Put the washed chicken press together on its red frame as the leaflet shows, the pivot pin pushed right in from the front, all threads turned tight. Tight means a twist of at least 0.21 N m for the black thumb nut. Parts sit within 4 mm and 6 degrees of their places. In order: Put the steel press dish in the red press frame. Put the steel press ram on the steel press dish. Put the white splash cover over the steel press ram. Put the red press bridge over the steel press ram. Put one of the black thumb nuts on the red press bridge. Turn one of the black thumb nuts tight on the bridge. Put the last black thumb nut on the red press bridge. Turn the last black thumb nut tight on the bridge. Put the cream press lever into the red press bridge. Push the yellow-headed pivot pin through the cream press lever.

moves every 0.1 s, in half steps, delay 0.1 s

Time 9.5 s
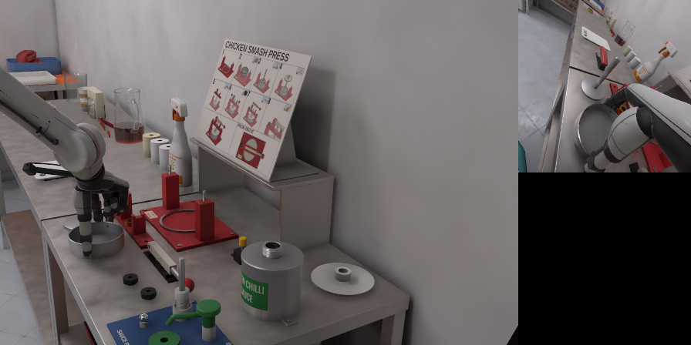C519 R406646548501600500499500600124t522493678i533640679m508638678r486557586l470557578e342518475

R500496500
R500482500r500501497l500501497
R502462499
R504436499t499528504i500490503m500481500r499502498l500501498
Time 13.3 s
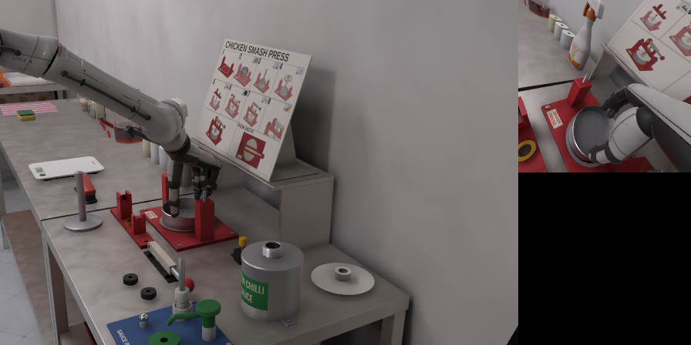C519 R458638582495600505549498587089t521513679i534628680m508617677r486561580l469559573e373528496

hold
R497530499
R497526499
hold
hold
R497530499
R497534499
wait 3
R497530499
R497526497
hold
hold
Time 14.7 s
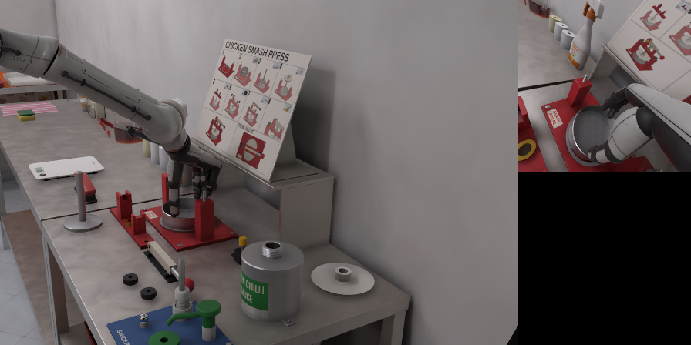C519 R458638582495600505549498587088t522514679i534629680m508617677r486561580l469559573e373528496

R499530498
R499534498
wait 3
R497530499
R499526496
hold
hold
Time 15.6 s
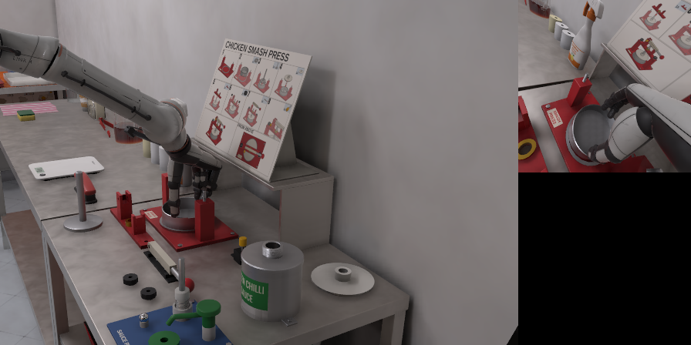C519 R458638581494600505549498587088t523515679i535630680m508617677r486561580l469559573e373528496

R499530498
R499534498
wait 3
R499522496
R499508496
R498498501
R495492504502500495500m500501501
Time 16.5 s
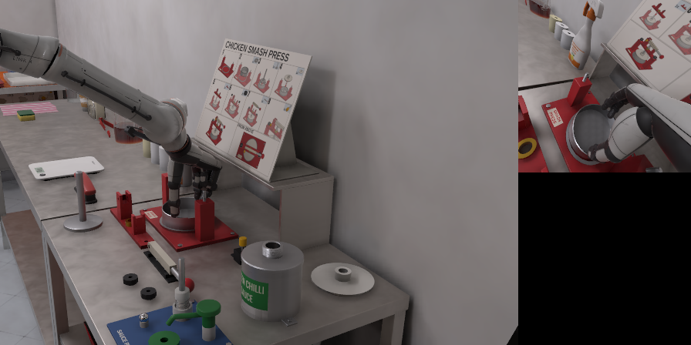C519 R458638581494600505549498587087t523516679i535631680m508617677r486561580l469559573e373528495

R491490510499500492500t500502501i499500501m500508502r500499502l501499502
R487492516499498492500t500483500i499508500m501521502r500495505l501499505
R490498513500498494500t501474497i500516498m501528500r500497512l501497510
Rt500474495i500514497m500522499r500498510
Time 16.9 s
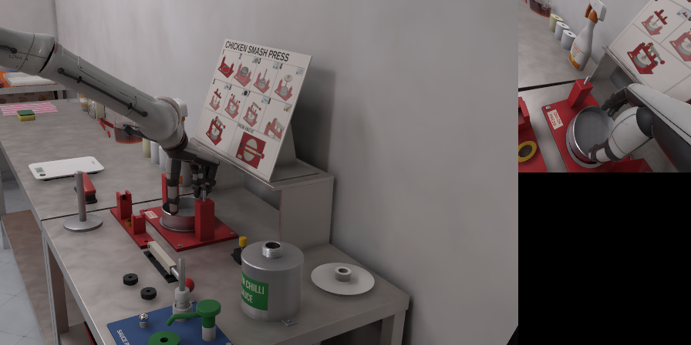C519 R457636583498600505548497587099t522511680i533633681m509627679r486559582l469558575e370527495

Ri500509497m500511499l500499505
Rr500500503l500500502
hold
Ri501504499l501500501
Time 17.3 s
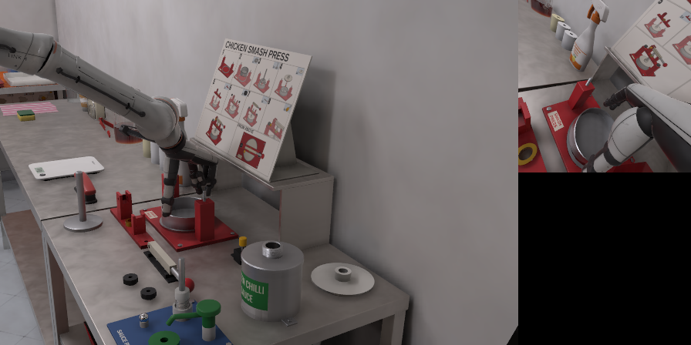C519 R456636584499600505548497588136t522485675i533645678m509649678r486557593l469556583e370527496

hold
hold
hold
hold
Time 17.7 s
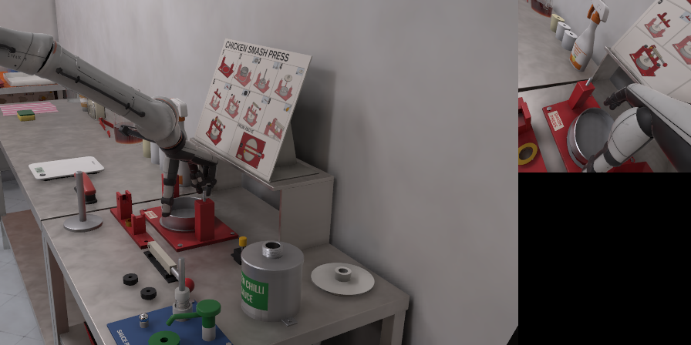C519 R456636584499600505548496588136t522485675i534648677m509649678r486557594l470556584e370527496

R499500496
hold
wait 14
R497504499501500502500
R497510497501500504500
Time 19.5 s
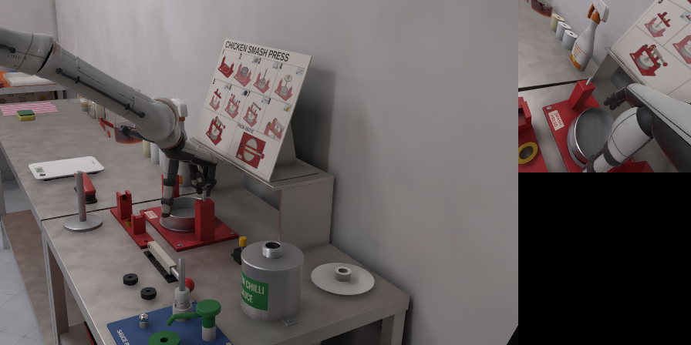C519 R456637583499600505548496588136t522485675i534648677m509649678r486557594l470556584e370527495

R497518497
R499520498
R499518498
R499512498
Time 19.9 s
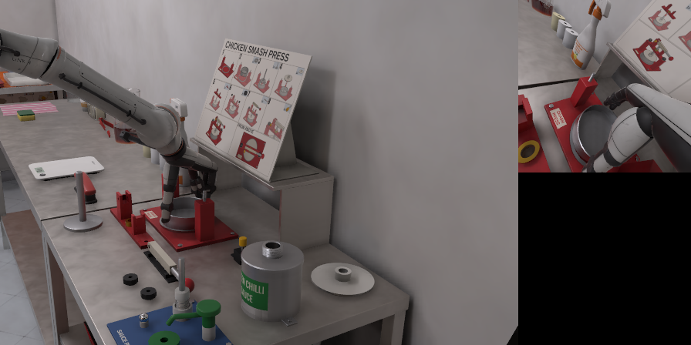C519 R456641583497600505548497588136t522485675i534648677m509649678r486557594l470556584e372528496

R499506498
R497502499
hold
Rt500508502i500495501m500497500
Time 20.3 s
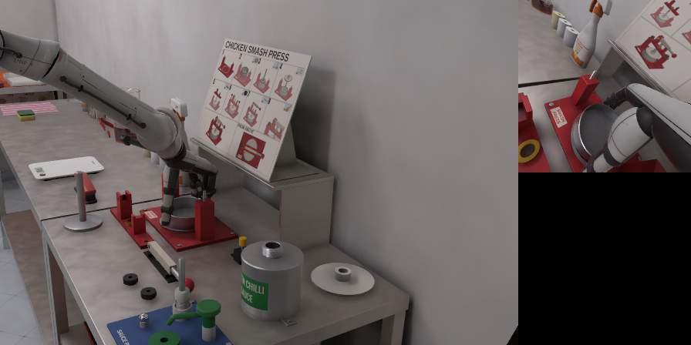C519 R455642583497600505548497588136t522485675i534648677m509649678r486557594l470556584e372529497

Rt500510502i500493501m500495500
Rt500508501i500494501
Rt500504500i500501500m500496500
Rt500498500i500501500m500496500
Rm500496500
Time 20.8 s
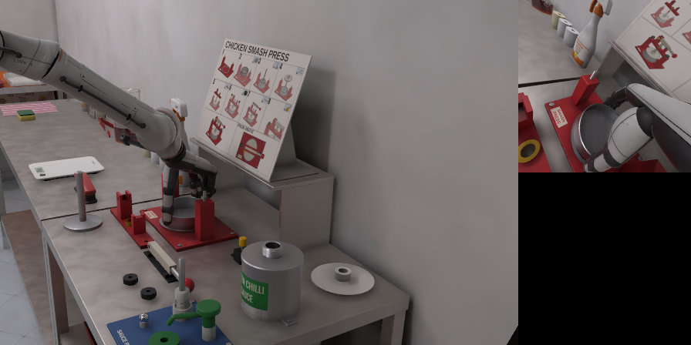C519 R455642583497600505548497588129t522494677i534643678m509644678r486557594l470556584e372529497

Rm500500499
Rt500512501i499495501m500496500r500500498l500500499
Rt500525503i499489503m500490501r500500496l500500496
Rt501533502i499485503m500484501r500500496l501500496
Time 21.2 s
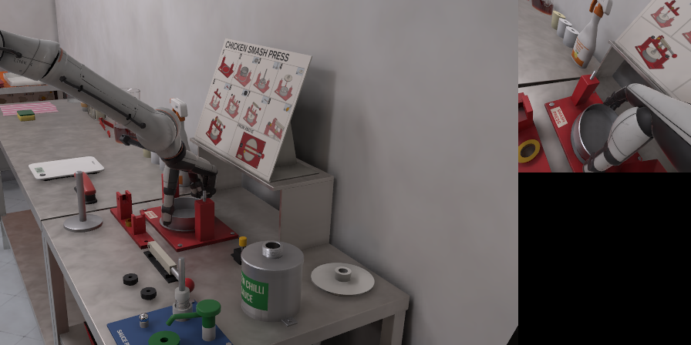C519 R455642583497600505548497588127t522494677i534642678m509642678r486557593l470556584e372529497

Rt501530502i499485503r500500496l501501496
Ri499484502m500484500r500500496l501501496
Rr500501496
Rr500501496l500501497
